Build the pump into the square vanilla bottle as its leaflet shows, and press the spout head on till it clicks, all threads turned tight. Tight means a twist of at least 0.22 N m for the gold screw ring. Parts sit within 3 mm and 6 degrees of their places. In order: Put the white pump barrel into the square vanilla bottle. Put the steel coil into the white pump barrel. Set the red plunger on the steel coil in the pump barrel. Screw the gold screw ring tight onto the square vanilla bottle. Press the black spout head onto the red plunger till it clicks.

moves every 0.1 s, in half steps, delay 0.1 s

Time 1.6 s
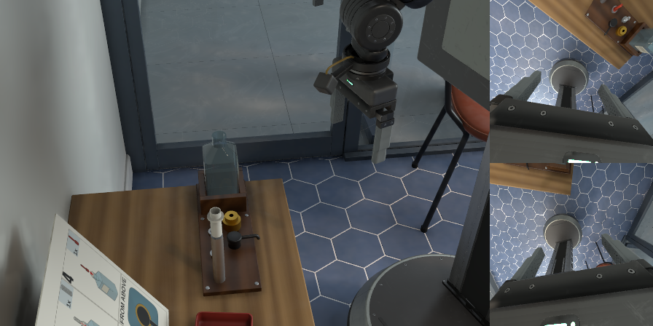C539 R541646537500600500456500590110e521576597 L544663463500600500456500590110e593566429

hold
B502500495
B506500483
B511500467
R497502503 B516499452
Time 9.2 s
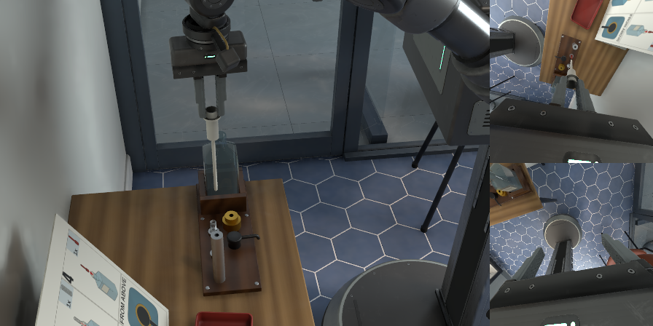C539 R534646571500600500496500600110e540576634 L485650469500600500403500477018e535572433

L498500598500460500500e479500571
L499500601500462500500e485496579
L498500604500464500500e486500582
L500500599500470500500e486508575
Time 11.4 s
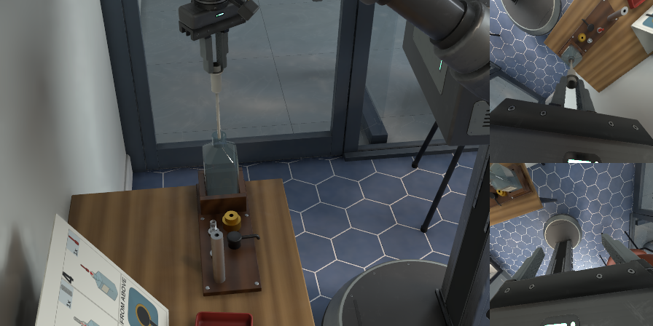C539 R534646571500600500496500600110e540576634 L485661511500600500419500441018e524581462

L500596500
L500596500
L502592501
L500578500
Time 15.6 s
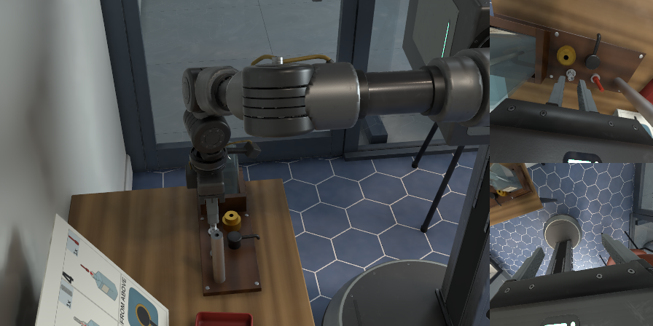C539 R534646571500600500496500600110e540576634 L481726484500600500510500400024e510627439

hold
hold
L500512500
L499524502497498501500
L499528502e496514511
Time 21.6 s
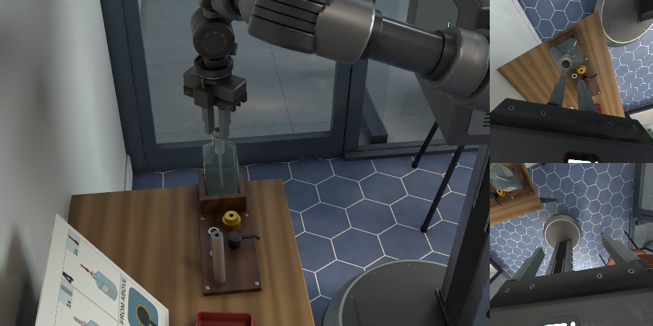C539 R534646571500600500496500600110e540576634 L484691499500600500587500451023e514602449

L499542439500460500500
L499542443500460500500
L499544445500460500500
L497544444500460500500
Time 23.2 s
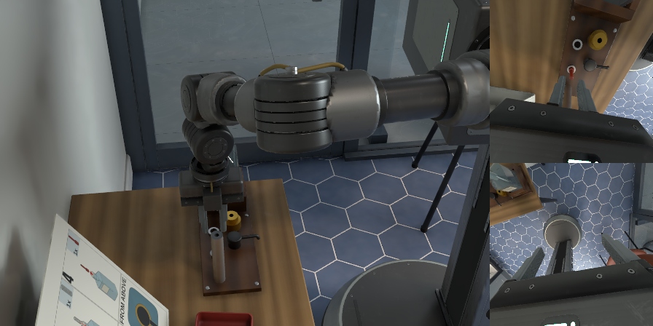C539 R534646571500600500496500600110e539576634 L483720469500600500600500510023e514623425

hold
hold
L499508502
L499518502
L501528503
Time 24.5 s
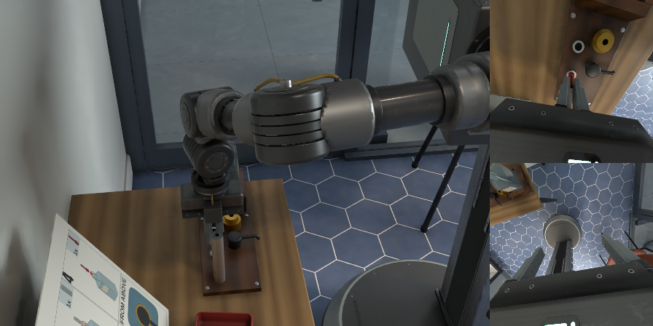C539 R534646571500600500496500600110e539576634 L483728469500600500600500510007e513628426

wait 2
L501482503
L502462507
L502436521
L502420534e501446517
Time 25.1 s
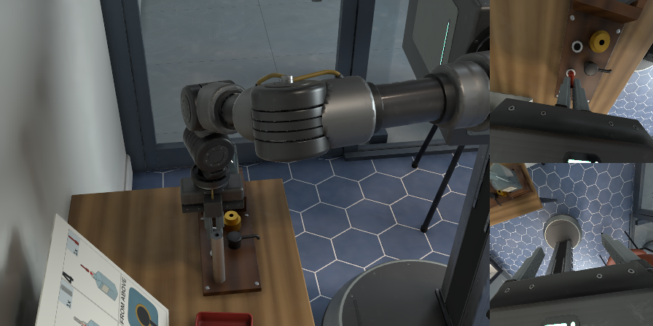C539 R534646570500600500496500600110e539576634 L483721471500600500600500510007e514624426

L502408551500500500500e500434534
L503406564
L503406575
L503410576e501434561
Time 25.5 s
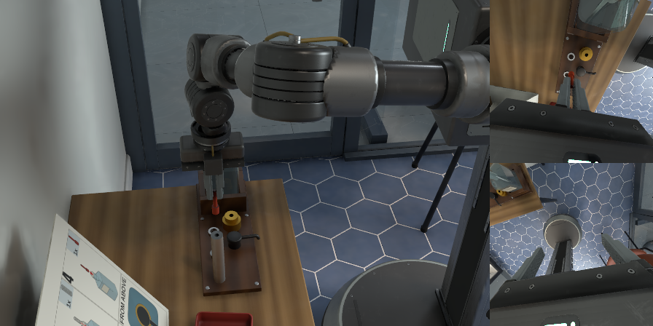C539 R534646571500600500496500600110e540576634 L483703482500600500600500510007e514612434

L502412578e507426569
L504416579e509434570
L505422577e512442567
L504430573502498501500e517442566
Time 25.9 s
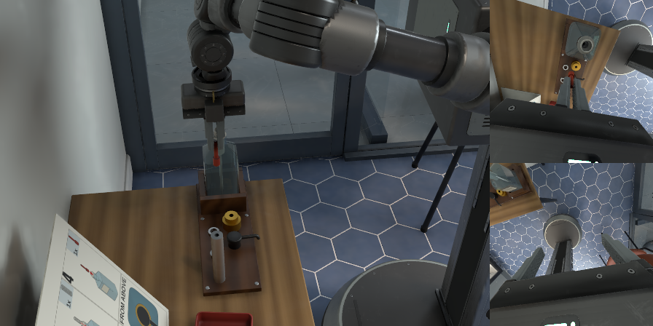C539 R534646571500600500496500600110e540576634 L484686498500600500600500510007e515599448

L501442561e518448561
L502454553500500500500e515466551
L502474540e507486538
L501490530
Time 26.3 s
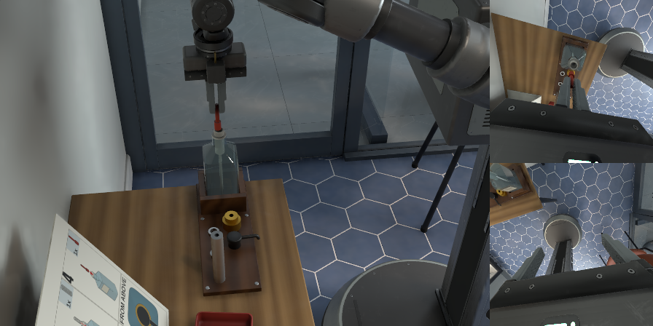C539 R534646571500600500496500600110e540576634 L485677509500600500599500510007e518591458

L500504515
L501512504
L500512500
L500510500
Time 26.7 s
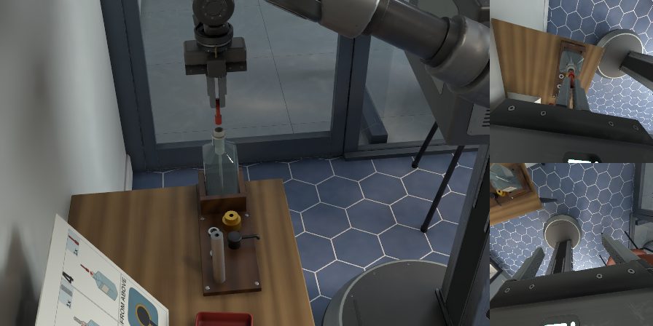C539 R534646571500600500496500600110e540576634 L485679511500600500599500510007e518592460

L500506500
hold
hold
hold
L501510498
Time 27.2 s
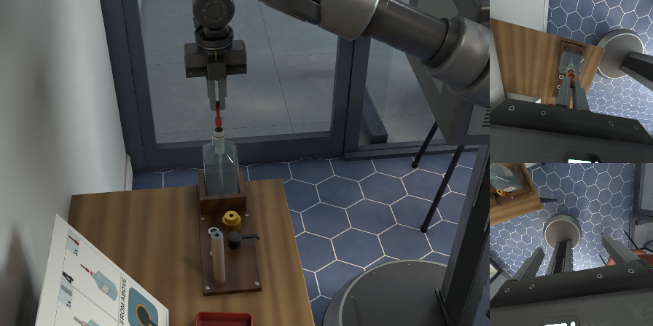C539 R534646571500600500496500600110e540576634 L485679511500600500599500510007e518593460

L501520498501500498500
L500526500
L498526499
L500524500
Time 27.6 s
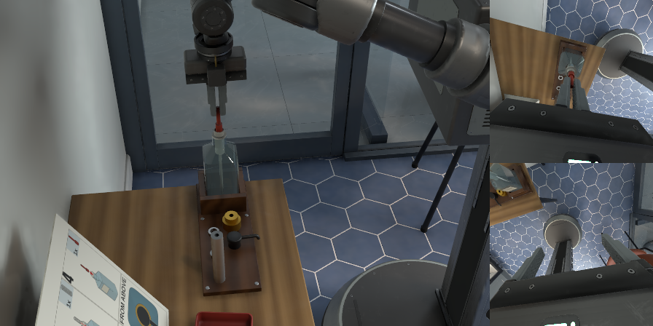C539 R534646571500600500496500600110e540576634 L485684511501600500599499510007e516596460

L500520500500500500514
L500512500
L500506500
hold
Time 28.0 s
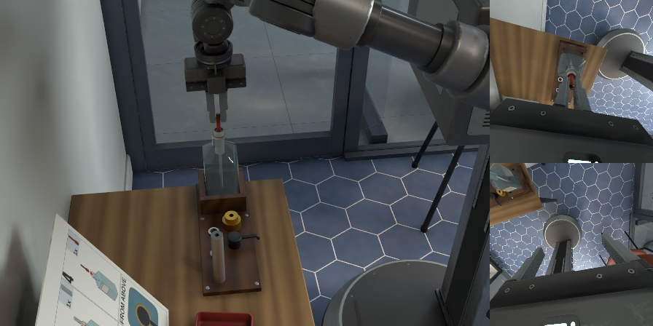C539 R534646571500600500496500600110e540576634 L485687511501600500599499510021e515598460

hold
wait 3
L504508489
L508516475500500500527
L510532461
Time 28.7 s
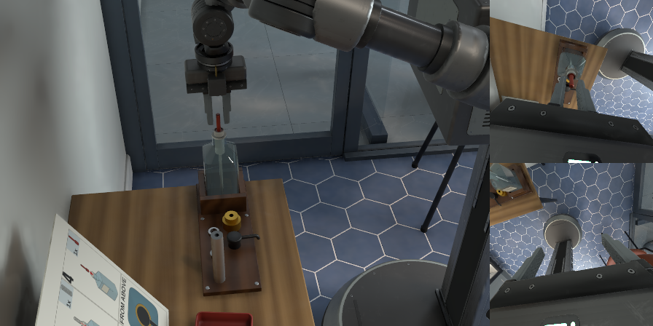C539 R534646571500600500496500600110e540576634 L485688509501600500599499510021e515599458

L513546452
L514562444e492530451
L514572442
L516582444499500502500
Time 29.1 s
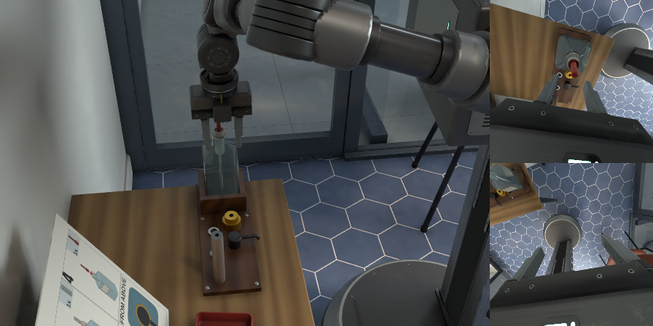C539 R534646571500600500496500600110e540576634 L488700498501600500599499510048e513605448

L513582452
L510582461
L506574475
L505566485
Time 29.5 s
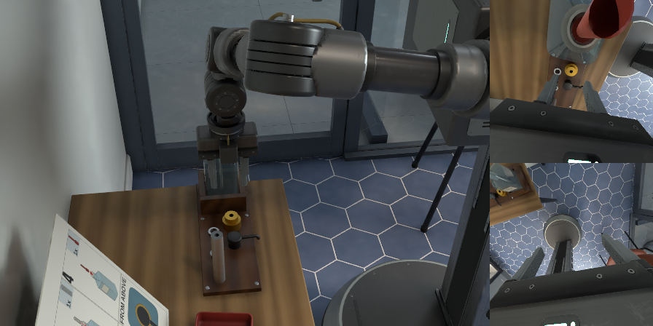C539 R534646571500600500496500600110e540576634 L490716490500600500599500510048e511615442

L504554493e493536502
L503542497e495524509
L501532498e496518505
L500522500
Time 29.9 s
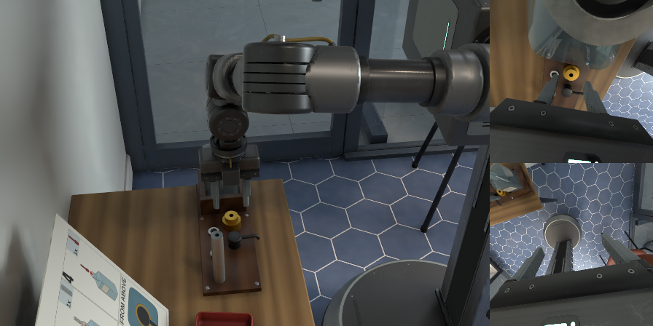C539 R534646571500600500496500600110e540576634 L490725489500600500599500510048e510621442

L501516498
L500512500
hold
L500502500
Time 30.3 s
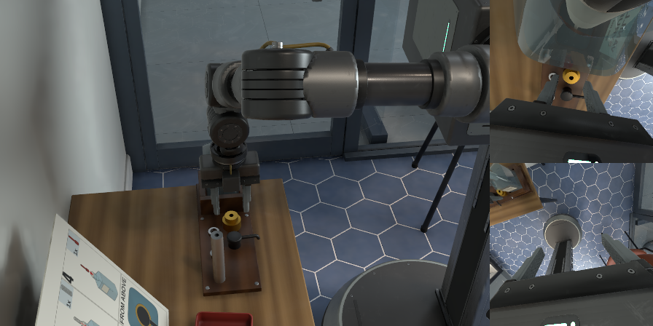C539 R534646571500600500496500600110e540576634 L490727489500600500599500510048e510623443

hold
hold
L500510500
L499520502
L499530502500502500500
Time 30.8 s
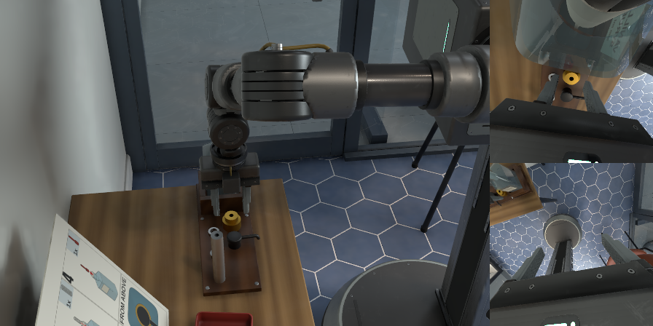C539 R534646571500600500496500600110e540576634 L490729489500600500599500510048e510625443

L499530502
L502528501
L500522500499500502483
L501514498
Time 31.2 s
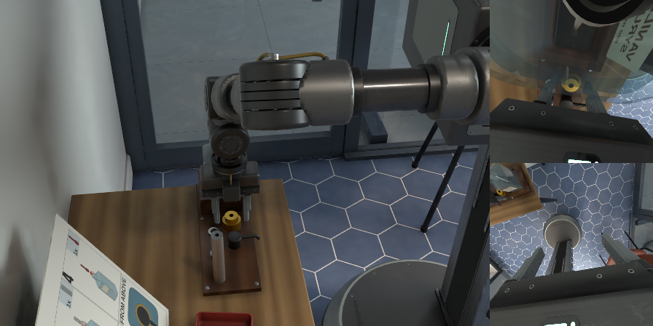C539 R534646571500600500496500600110e540576634 L490735490500600500600500509048e509629444

L501508498
hold
hold
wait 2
L500482500
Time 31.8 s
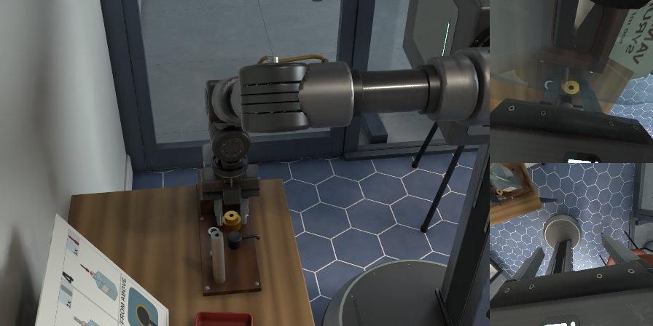C539 R534646571500600500496500600110e540576634 L490736490499600500600501510037e509630444

L500460500500498500500
L500432500500488500500
L502416501501478498500e509440492
L500402500498468499500
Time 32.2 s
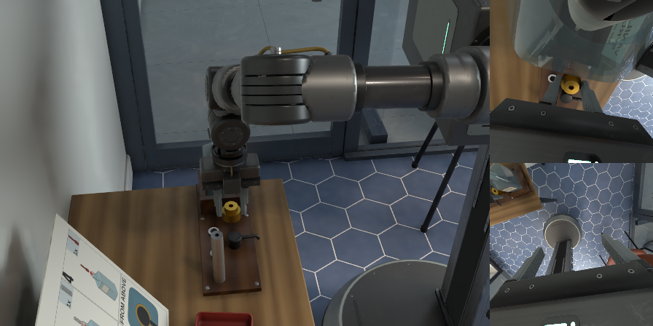C539 R534646571500600500496500600110e540576634 L490724489499600500599501517037e510622442

L499398502500462500500
L499398502500458500500
L499404504501458498500
L499406510499460497500
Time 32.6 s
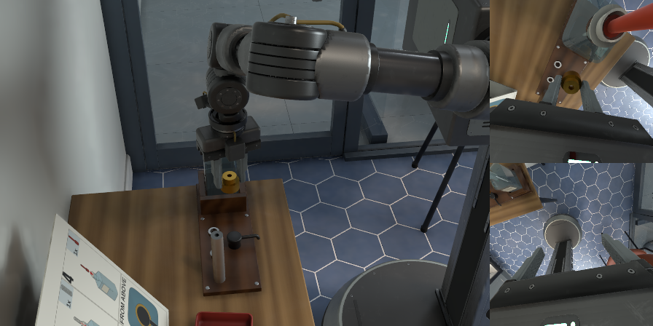C539 R534646571500600500496500600110e540576634 L490704490499600500590501543037e513609439

L496408518499460497500e515442513
L493408527500460500500e515440524
L490410537500460500500e519432538
L486420550500462500500e518440554
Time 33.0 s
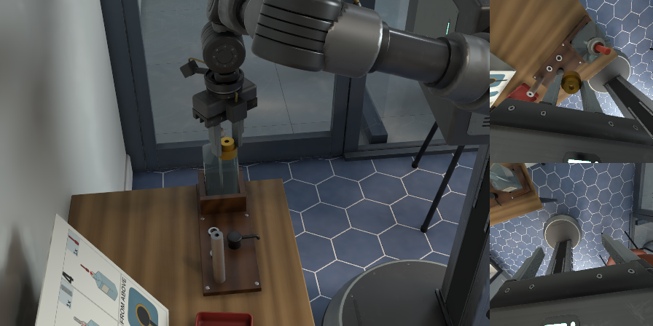C539 R534646571500600500496500600110e539576634 L489686495500600500575500566037e517598443

L485432560500466500500e514452568
L484448562500478500500e513460569
L486460556500490500500e513466563
L488476543e509482549
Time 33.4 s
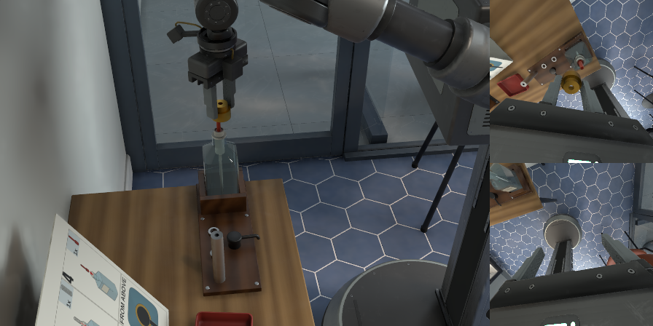C539 R534646571500600500496500600110e539576634 L486675506500600499563500578037e520589457

L492488531e504496535
L495502517e498504518
L498510506
L500514500
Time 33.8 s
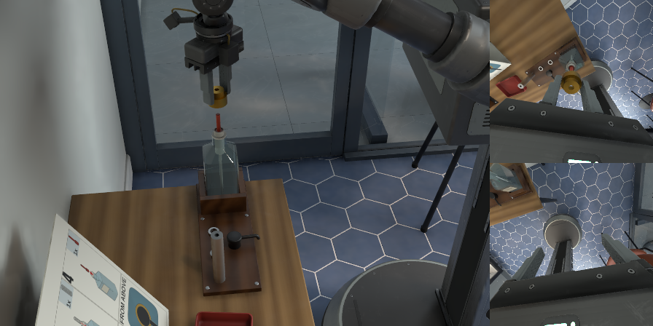C539 R534646571500600500496500600110e539576634 L485674511500600499563500578037e520589461

L500510500
L500504500
L500502500
hold
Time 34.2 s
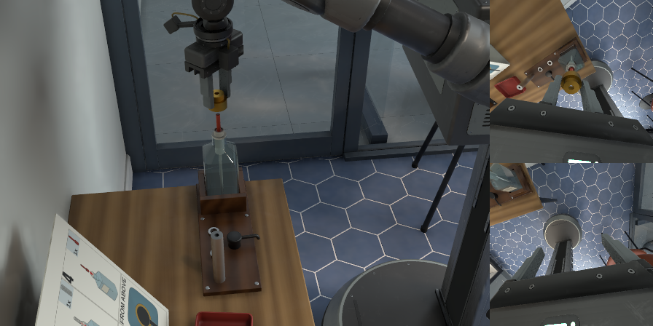C539 R534646571500600500496500600110e539576634 L485676511500600499563500578037e519590461

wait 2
L501512498
L501524498
L500532500
L500534500
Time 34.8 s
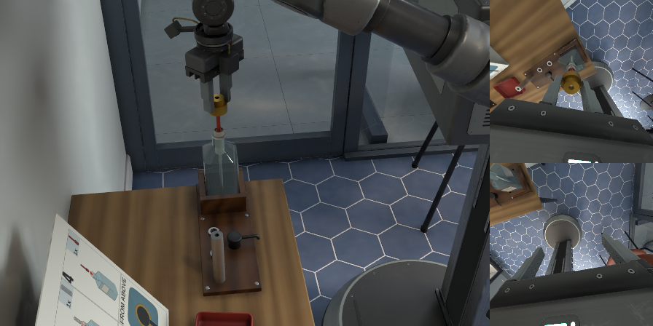C539 R534646571500600500496500600110e539576634 L485680511500600499563500577037e518592461

L500536500
L501536498
L500536500
L500536500
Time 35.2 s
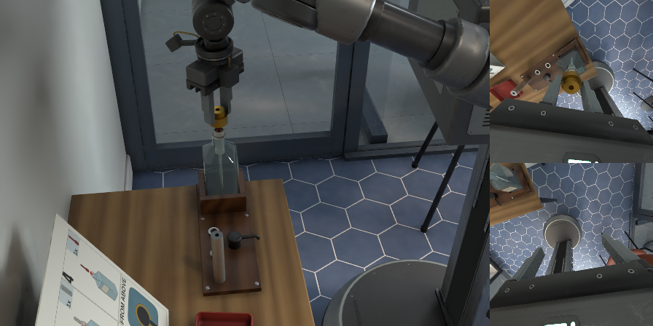C539 R534646571500600500496500600110e539576634 L485687510500600499563500578037e516597461

L502536501
L500534500
L500528500e496514501
L500520500502504501500e497506501
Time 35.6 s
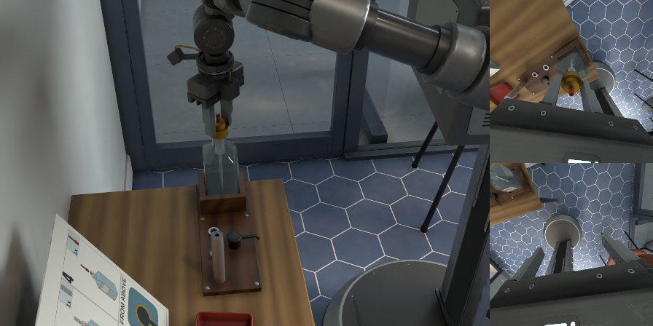C539 R534646571500600500496500600110e539576634 L485693511500600499563500578037e514601461

L502510501500528500500
L501504498500558500500
L501502498500586500500
L501502498500602500500
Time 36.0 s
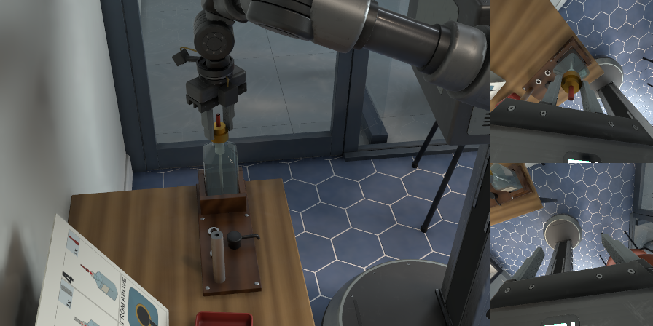C539 R534646571500600500496500600110e539576634 L485695511500600500586500552037e515600462

L500502500500608500500e512474516
L501502498500610500500
L501502498500612500500
L501502498498612499500
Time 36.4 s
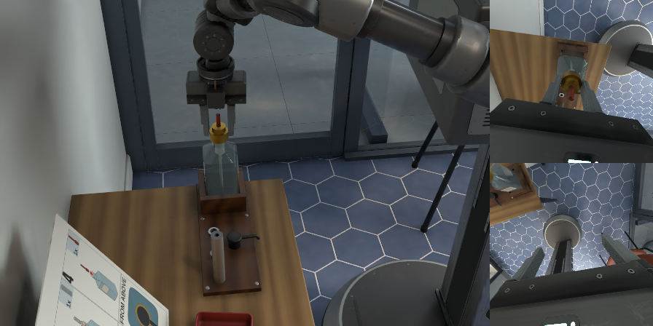C539 R534646571500600500496500600110e539576634 L485695511500600500598500480037e517595464

L500502500498612499500e506490513
L499502497500610500500e499502502
L499502497501610498500e498504499
L499502497500610500500e498504499
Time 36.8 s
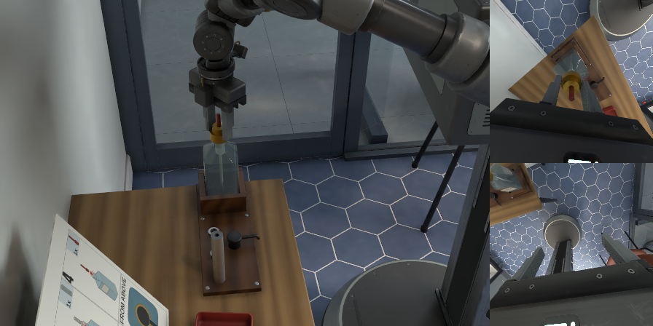C539 R534646571500600500496500600110e540576634 L485695511500600500557500418037e518594465

L500502500500610500500e497504501
L500502500498612499500e499502504
L498502499498610499500e499504502
L498502499500610500500
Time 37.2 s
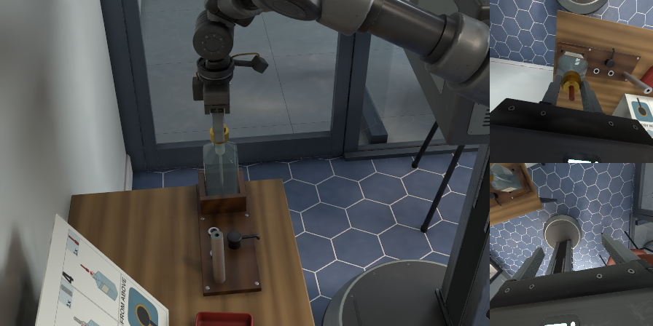C539 R534646571500600500496500600110e539576634 L485695511500600499485499401037e517594466

L499502497500612500500e499500502
L501502498500612500500e499500502
L499502497500612500500e498504499
L498502499500608500500e499502502
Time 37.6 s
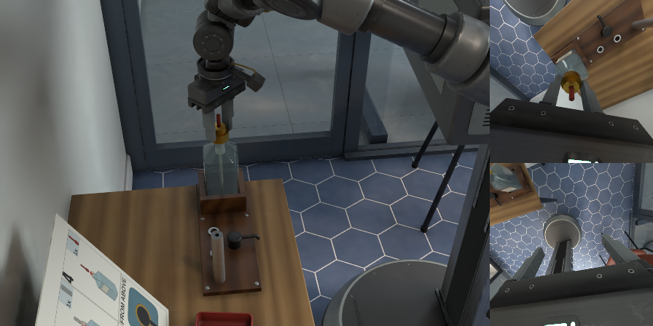C539 R534646571500600500496500600110e540576634 L485695511500600500421500439037e518594466

L498502499500592500500e498504499
L500502500500568500510
L501502498500542500500
L501502498500524500500
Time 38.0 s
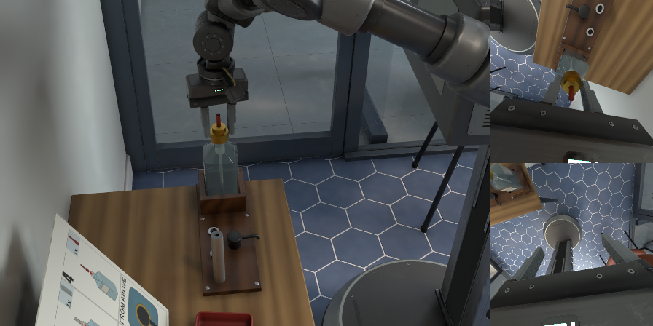C539 R534646571500600500496500600110e540576634 L485695510500600500401500484045e518594466

L498500499500512500500
hold
hold
hold
hold
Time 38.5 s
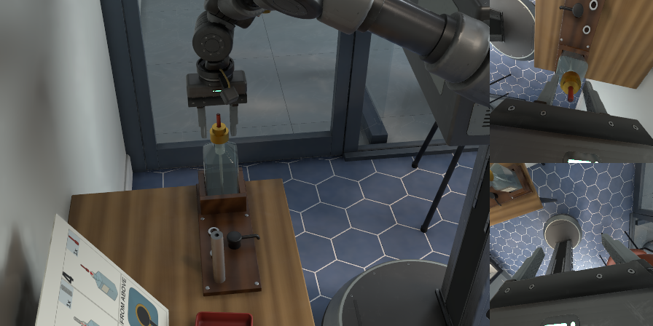C539 R534646571500600500496500600110e540576634 L485695510500600500401500490047e518593466

hold
L500500500500470500500
L502500501500438500500
L502502501500410500500
L500502500500392500500
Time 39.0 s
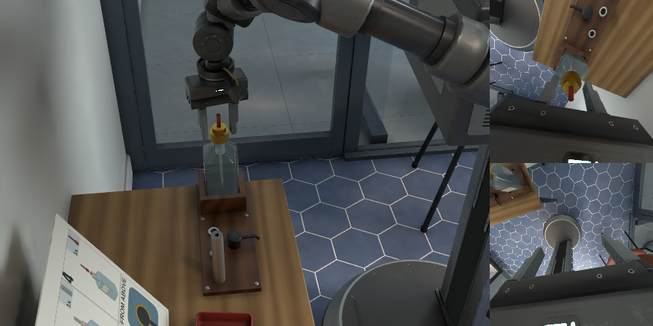C539 R534646571500600500496500600110e540576634 L485695511500600500410500455047e517596464

L501502498500384500500
L501502498500380500500
L500502500499380502500
L500502500499380502500
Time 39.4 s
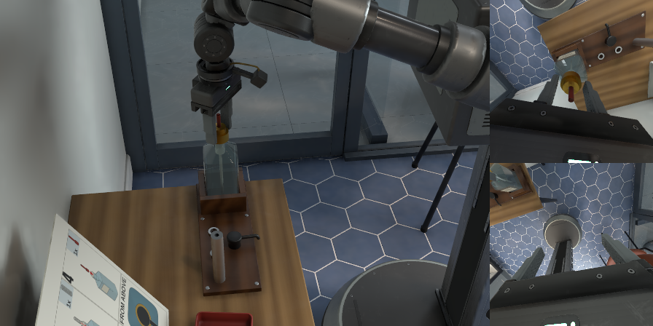C539 R534646571500600500496500600110e540576634 L485696510500600500470500405047e514602461

L500502500500380500500e492522493
L500502500500380500500
L500502500500380500500e494516498
L500502500500380500500e496512499
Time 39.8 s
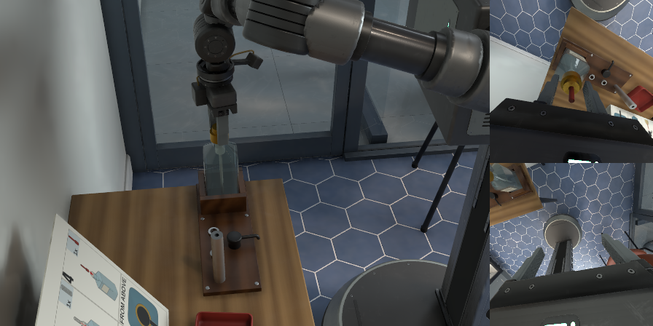C539 R534646571500600500496500600110e540576634 L485696510500600500550500414047e512606459

L500500500500382500500e500500500
L502500501500380500500e500502500
L502500501500380500500e500500500
L500502500500380500500e498506499
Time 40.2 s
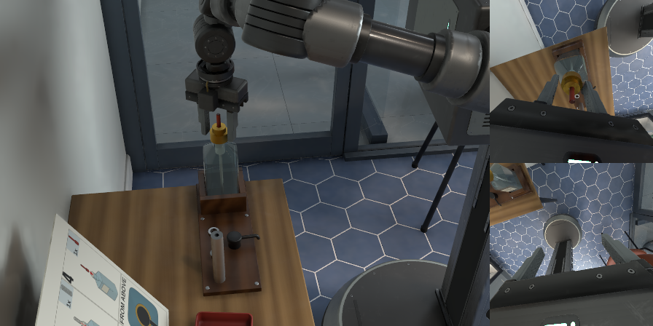C539 R534646571500600500496500600110e540576634 L485696511500600500597500477047e512607459

L500502500500380500500e500500500
L500502500500378500500e500502500
L500500500500380500500e500500500
L500502500500384500500e500500500
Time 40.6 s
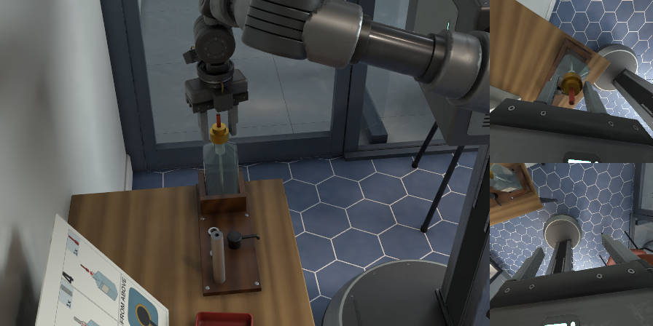C539 R534646571500600500496500600110e540576634 L485697511500600500583500556047e512607459

L501502498500404500500
L501502498500428500484
L500500500500456500500
L500500500499476502500
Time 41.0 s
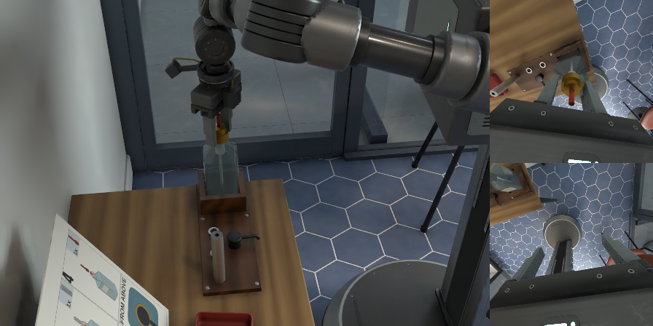C539 R534646571500600500496500600110e540576634 L485697510500600500543500590037e512609459

L500500500499488502500
L502498501500496500500
hold
hold
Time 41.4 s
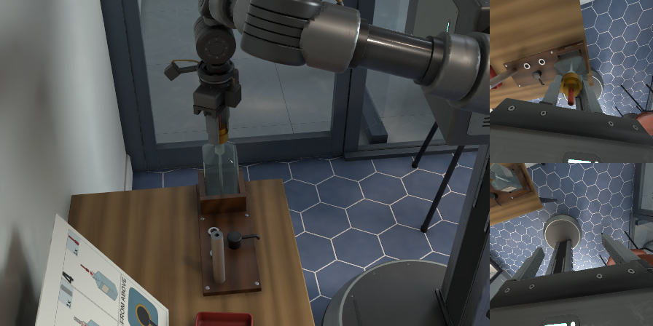C539 R534646571500600500496500600110e540576634 L485697511500600500539501592037e512609459

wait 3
L501498498
hold
L503496499
hold
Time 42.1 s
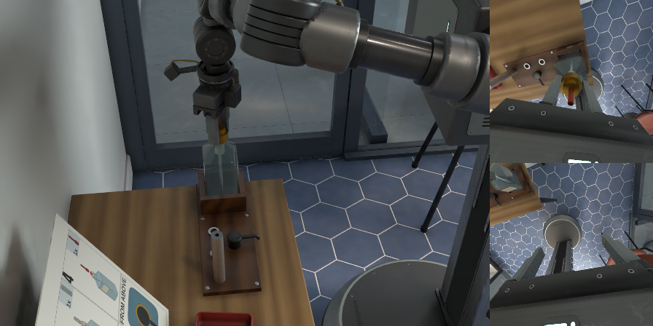C539 R534646571500600500496500600110e540576634 L485697510500600500539500592037e512609459

hold
hold
L500498500500528500500
L500498500500560500500
L500498500500592500500e508474509
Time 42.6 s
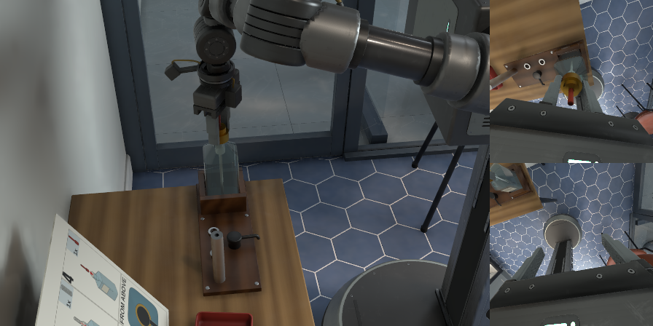C539 R534646571500600500496500600110e540576634 L485697510500600500549500587037e512608459

L500498500500608500500
L500498500500618500500
L502498501500620500500
L503498499498620499500e510472514
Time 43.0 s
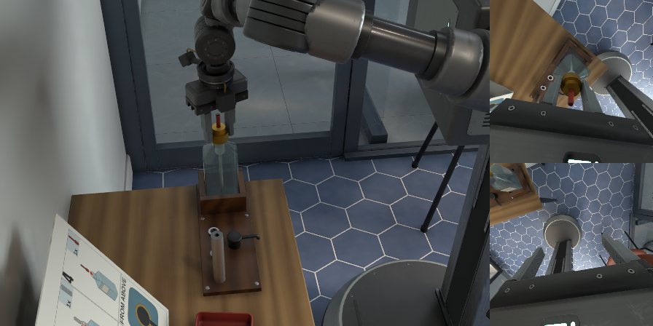C539 R534646571500600500496500600110e540576634 L485697511500600500595500532037e513603461

L503498499498622499500
L501498498498620499500e513468517
L501498498500622500500
L503498499500622500500
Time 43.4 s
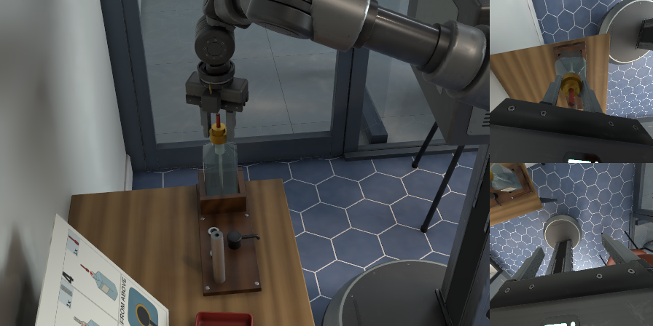C539 R534646571500600500496500600110e540576634 L485697511499600500588501452037e516598463

L503498499498620499500
L501498498498620499500e506486513
L501498498498620499500e501498504
L501498498498620499500
